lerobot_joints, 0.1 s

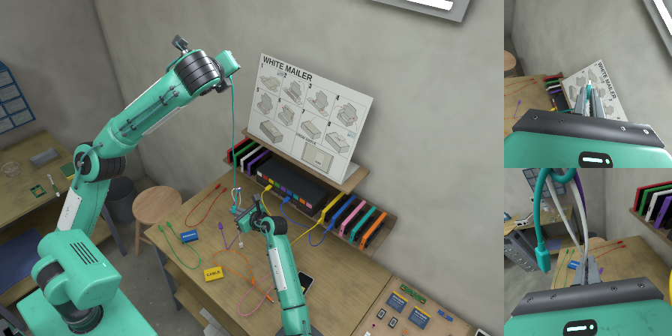R joints 66 22 -54 92 -76 56 -37, 622 82 251, 0 93 -36, 100 0 0, 3. L joints 149 -6 -100 32 77 -101 -89, 622 74 814, 77 44 -46, 64 -52 57, 8. Torso joints 526. Base. Camera 72 -541 1256, 52 50 -69, 69 -73 -1
{"right_j1.pos": 65.8, "right_j2.pos": 22.3, "right_j3.pos": -54.3, "right_j4.pos": 91.8, "right_j5.pos": -76.3, "right_j6.pos": 55.9, "right_j7.pos": -36.8, "right_grip.pos": 3, "left_j1.pos": 149.5, "left_j2.pos": -5.7, "left_j3.pos": -99.7, "left_j4.pos": 32.1, "left_j5.pos": 77.4, "left_j6.pos": -101.0, "left_j7.pos": -88.8, "left_grip.pos": 7, "t1.pos": 525.6, "forward.pos": 0.0, "left.pos": 0.0, "turn_left.pos": 0.0}

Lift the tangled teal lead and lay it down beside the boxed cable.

{"right_j1.pos": 65.8, "right_j2.pos": 22.3, "right_j3.pos": -54.3, "right_j4.pos": 91.8, "right_j5.pos": -76.3, "right_j6.pos": 55.9, "right_j7.pos": -36.8, "right_grip.pos": 0, "left_j1.pos": 149.5, "left_j2.pos": -5.7, "left_j3.pos": -99.7, "left_j4.pos": 32.1, "left_j5.pos": 77.4, "left_j6.pos": -101.0, "left_j7.pos": -88.8, "left_grip.pos": 0, "t1.pos": 525.6, "forward.pos": 0.0, "left.pos": 0.0, "turn_left.pos": 0.0}
